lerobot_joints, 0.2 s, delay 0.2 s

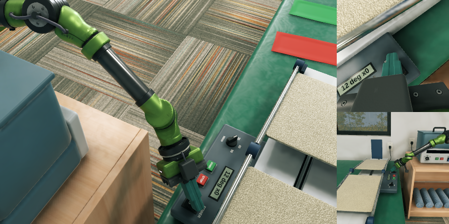R joints -23 77 -29 56 -23 25 62, 686 18 67, 60 -35 -72, -51 -86 0, 0. Camera 774 -291 779, -29 56 -77, 88 47 0
{"j1.pos": -23.0, "j2.pos": 76.6, "j3.pos": -28.9, "j4.pos": 55.7, "j5.pos": -22.9, "j6.pos": 24.8, "j7.pos": 61.6, "grip.pos": 0}

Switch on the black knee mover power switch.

{"j1.pos": -30.9, "j2.pos": 72.9, "j3.pos": -33.5, "j4.pos": 63.8, "j5.pos": -23.2, "j6.pos": 15.4, "j7.pos": 66.1, "grip.pos": 0}
